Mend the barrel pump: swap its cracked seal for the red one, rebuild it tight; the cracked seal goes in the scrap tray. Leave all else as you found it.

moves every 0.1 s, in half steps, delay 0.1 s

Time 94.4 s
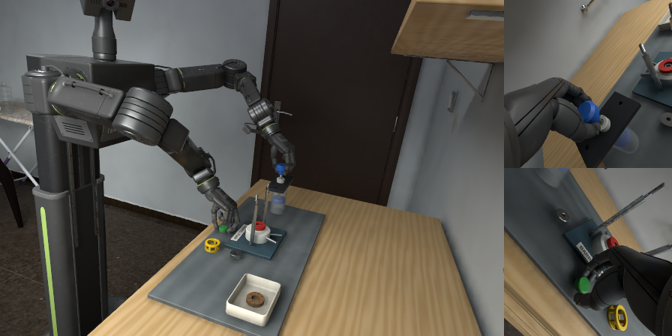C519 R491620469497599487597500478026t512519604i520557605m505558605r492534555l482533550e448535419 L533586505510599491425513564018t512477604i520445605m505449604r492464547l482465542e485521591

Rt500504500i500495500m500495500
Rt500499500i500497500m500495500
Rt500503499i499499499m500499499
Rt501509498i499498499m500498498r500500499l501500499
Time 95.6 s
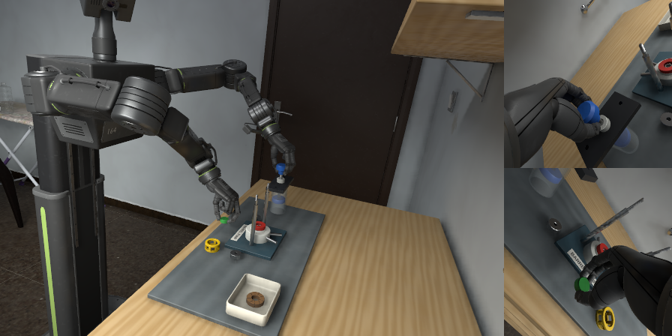C519 R493611469497599487597500478019t513522604i521554605m506554605r492534551l482533545e448530418 L533586505510599491425513564018t512477604i520445605m505449604r492464547l482465542e485521591

R572458475t501509498r500500498
R587486469
R590500466498500499500r500501499l500501499e510508516
R583508467t501510497i499494498m499495498
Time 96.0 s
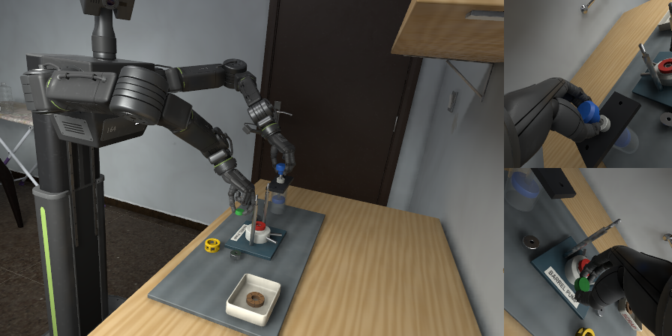C519 R504604465496599487597501478019t513522604i521554605m506554605r492534549l482534544e447525418 L533586505510599491425513564018t512477604i520445605m505449604r492464547l482465542e485520590

R572508470t501511497r499501499l500501499e510526515
R547504480 Lt500491498
R524502488m500495498r500501499
Rr500501499
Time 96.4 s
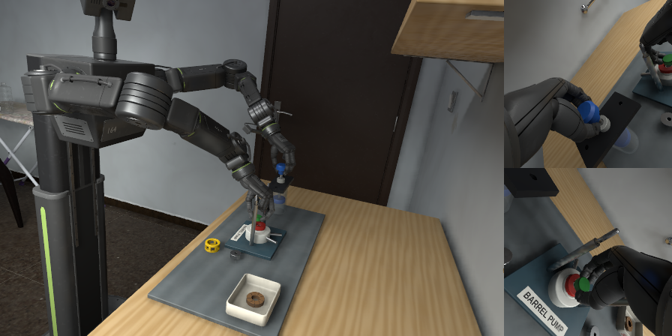C519 R515605461497599486597500478018t513522604i521554605m505553605r491535548l482535543e448528420 L533586505510599491425513564018t512477604i520445605m505449604r492464547l482465542e485520591

hold
hold
hold
R498504499
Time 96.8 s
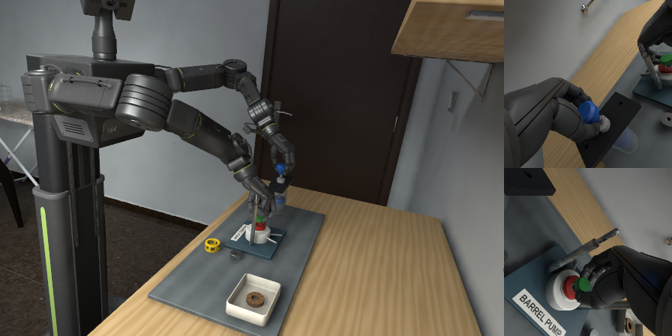C519 R516606461497599486597500478018t513522604i521554605m505553605r492536547l482535543e449529420 L533586505510599491425513564018t511477604i520445605m505449604r492464547l482465542e485520591

R498508499 Lt502490498
R498514499
R498514499e499522497
R496512498
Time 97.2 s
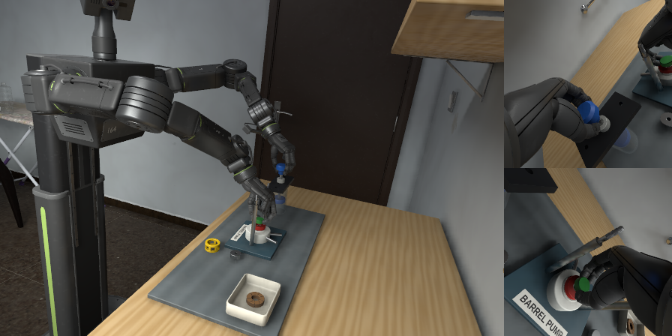C519 R516607461497599486597500478018t513522604i521554605m505553605r492536547l482535543e449530420 L533586505510599491425513564018t511478604i520445605m505449604r492464547l482465542e485520591

R496506498
hold
hold
Rt501508498i499495499m500497499
Rt500503500i500498500m500499500
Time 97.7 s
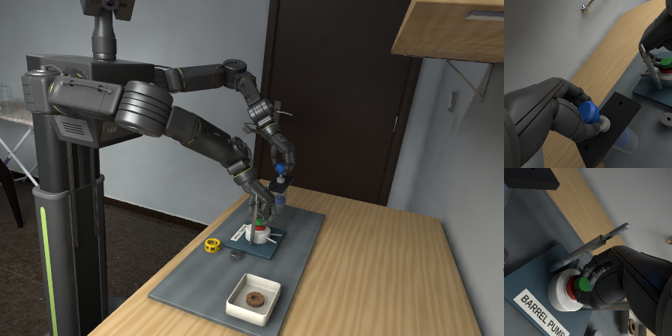C519 R516608461497599486597499478018t513522604i521554605m505553605r492536547l482535543e449532420 L533586505510599491425513564018t511478604i520445605m505449604r492464547l482465542e485520591

Rt500499500i500501500m500501500
R496500498t500499500i500502500m500501500
Rt500499500i500503500m500502500
Rt500498500i500504500m500503500
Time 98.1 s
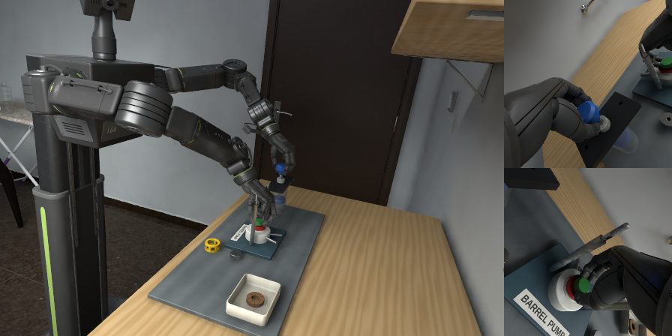C519 R516608461497599486597500478022t512520604i521554605m505554605r492536547l482535543e449532420 L533586505510599491425513564018t511478604i520445605m505449604r492464547l482465542e485521591

Rt500495500i500508500m500508500r500499501l500499501
Rt500490500i500513500m500512500r500498503
Rm500511500r500499505l500498504
Rl500499503
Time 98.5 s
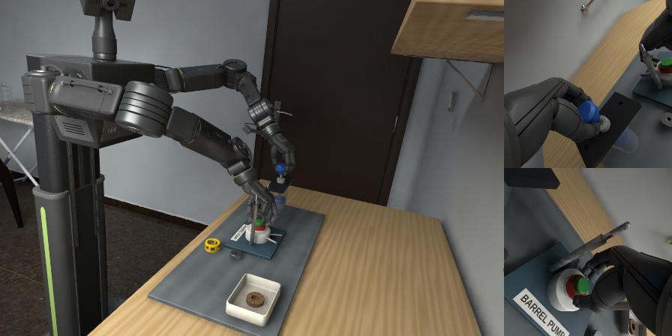C519 R516608460497599486597500478039t512513604i521565605m505565605r492534549l482534544e449532420 L533586505510599491425513564018t511478604i520445605m505449604r492464547l482465542e485520591

Ri499502500r500500502l501499504
Rr500500502l501500503
Rl501500503 Lt503490498
Rr500500502
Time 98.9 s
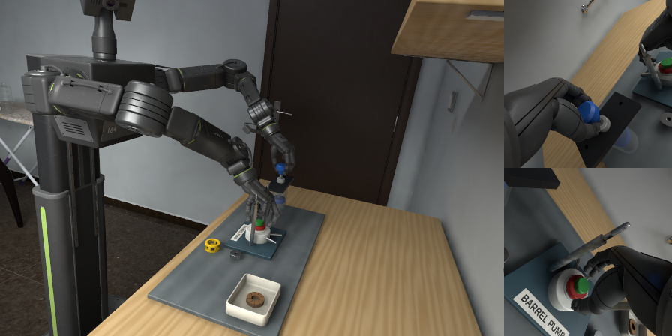C519 R516608461497599486597500478047t512510604i520569605m505569605r492534553l482533548e449532420 L533586505510599491425513564018t511478604i520445605m505449604r492464547l482465542e485520591

R496494500r500500502
R493476501
R486458504
R462458512
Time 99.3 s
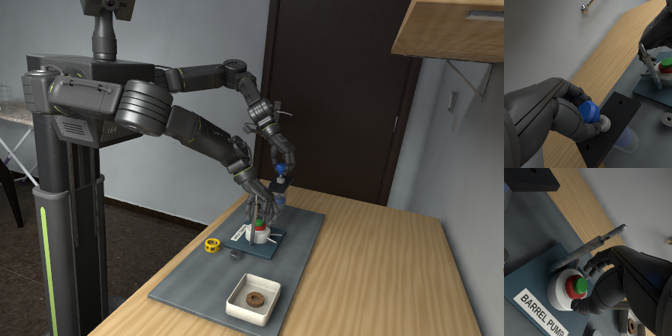C519 R516607461497599486597500478047t512509604i520569605m505569605r492534555l482533550e448531420 L533586505510599491425513564019t513478604i520445605m505449604r492464547l482465542e485520591

R434468522
R409482527e487478482
R398494523e489470487
R401508491e478466473
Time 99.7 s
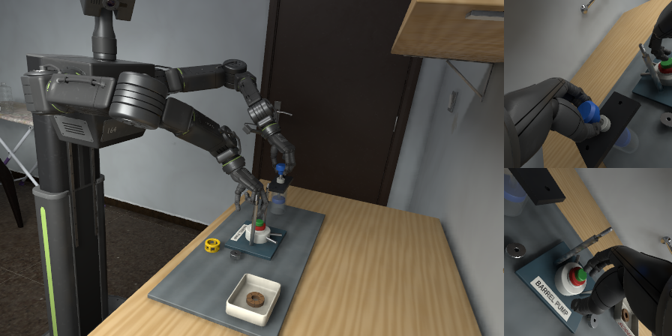C519 R506602464498599486597499478047t512509604i520569605m505569605r492534555l482533550e447528417 L533586505510599491425513564019t513478604i520445605m505449604r492464547l482465542e485521591

R410520452e464478452
R423530419e449504430
R434536402 Lt500490498m501502500
R445534408
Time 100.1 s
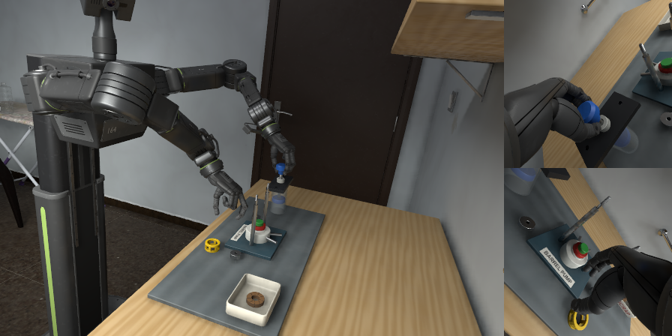C519 R493605457498599486597499478047t512509604i520569605m505569605r492534555l482533550e442524411 L533586505510599491425513564019t513478604i520445605m505449604r492464547l482465542e485521591

R456526425
R471516453
hold
R493502492
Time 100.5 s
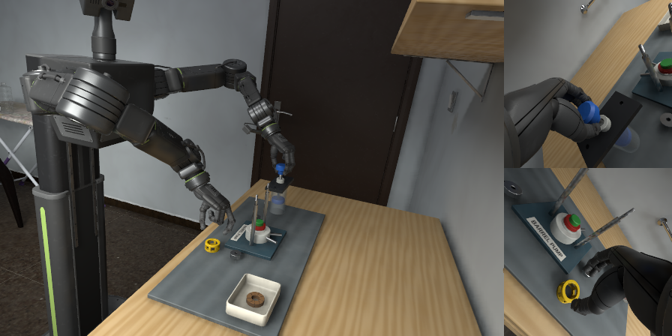C519 R486609446497599486597499478047t512509604i520569605m505569605r492534555l482533550e433527400 L533586505510599492425513564019t511478604i520445605m506449605r492464547l482465542e485521591

hold
hold
hold
R498514499 Lt503490498
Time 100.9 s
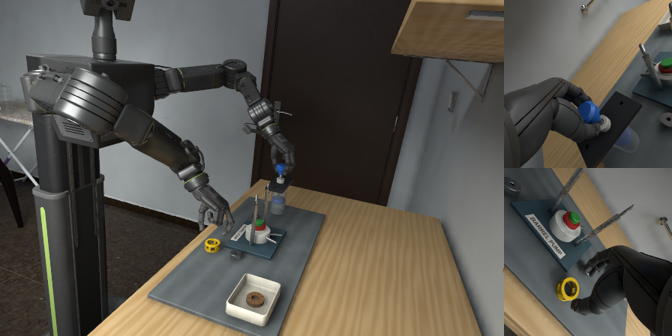C519 R486609445497599486597500478047t512509604i520569605m505569605r492534555l482533550e432527399 L533586505510599492425513564019t511478604i519445605m506449605r492464547l482465542e485520591

R498528499
R498536499
R497536501
R497532501e510518507
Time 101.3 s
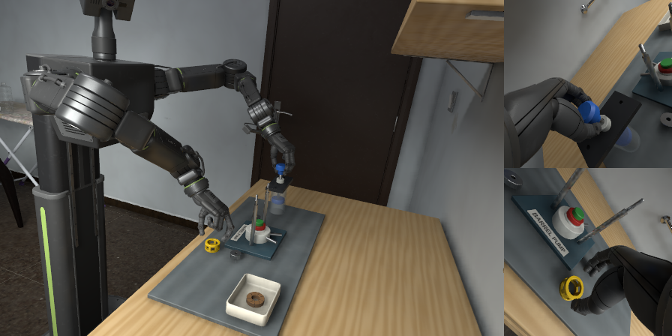C519 R486613445497599486597500478047t512509604i520569605m505569605r492534555l482533550e432529400 L533586505510599492425513564019t513478604i519445605m506449605r492464547l482465542e485520591

R496530500
hold
R497512501
hold
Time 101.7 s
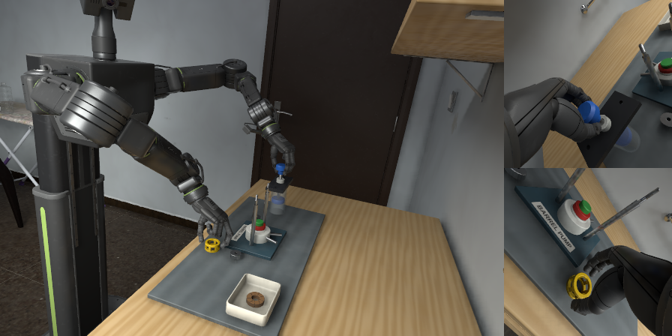C519 R486618445497599486597500478047t512509604i520569605m505569605r492534555l482533550e434532401 L533586505510599492425513564019t513478604i519445605m506449605r492464547l482465542e485520590

R498500499
hold
hold
Rt500501500i500499500
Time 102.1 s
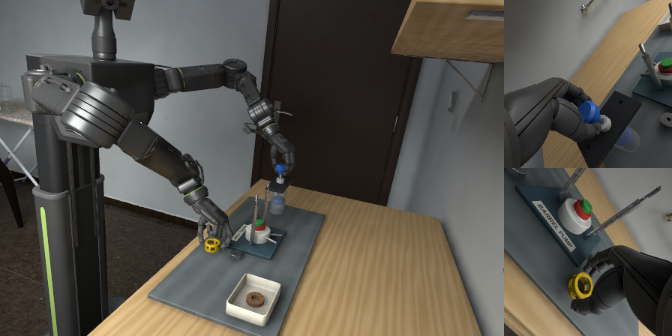C519 R486618445497599486597500478047t512509604i520569605m505569605r492534555l482533550e434533401 L533586505510599492425513564019t513478604i519445605m506449605r492464547l482465542e485520590

Rt500505500i500495500m500495500
Lt500489498
Rt500505500i500495500m500495500
Rt500504500i500496500m500495500
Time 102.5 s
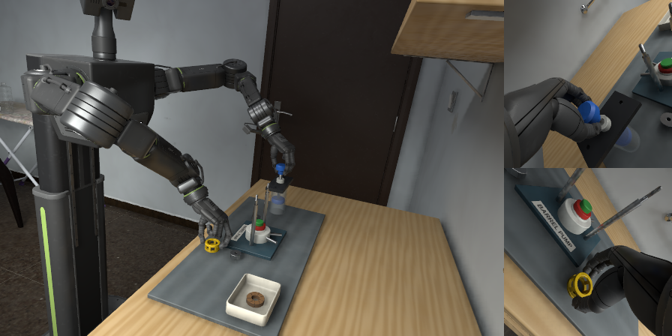C519 R486618445497599486597500478038t512513604i520564605m505565605r492534555l482533550e434533401 L533586505510599492425513564019t512478604i520445605m506449605r492464547l482465542e485520590

Rt500504500i500496500m500495500
Rt500499500i500501500m500495500
Rt501503500i500499500m500499500
Rt501509499i500497500m500498499r500500499l500500499
